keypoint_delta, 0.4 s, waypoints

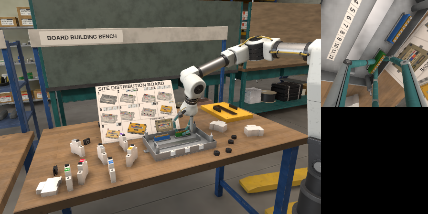R 103 475 1017, -14 94 31, -37 -34 87, 24, tips 0 -2 195, 19 19 202, -20 16 200. Base. Camera 497, -1 30 95, 100 3 0

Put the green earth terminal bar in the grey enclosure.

R500520500494495514506505486t500529485i489477494m512474493 B500501500
